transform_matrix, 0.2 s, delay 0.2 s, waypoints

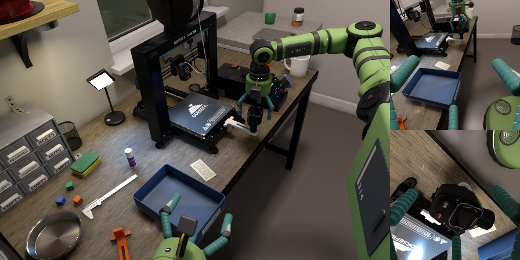R 358 -464 894, 0 1 -100, -83 56 0, 102. L 416 71 1044, -4 -97 -24, -95 -3 30, 102. Camera 316 343 1511, 25 -71 -65, -96 -27 -7
right matrix: -0.565 -0.825 0.000 0.358 -0.825 0.565 0.007 -0.464 -0.005 0.004 -1.000 0.894; gripper: 0.102
left matrix: 0.303 -0.952 -0.042 0.416 -0.243 -0.035 -0.969 0.071 0.922 0.304 -0.242 1.044; gripper: 0.102

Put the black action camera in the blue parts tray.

right matrix: -0.599 -0.801 -0.001 0.358 -0.800 0.599 0.008 -0.464 -0.006 0.005 -1.000 0.893; gripper: 0.057
left matrix: 0.303 -0.952 -0.041 0.416 -0.243 -0.035 -0.969 0.071 0.922 0.304 -0.242 1.044
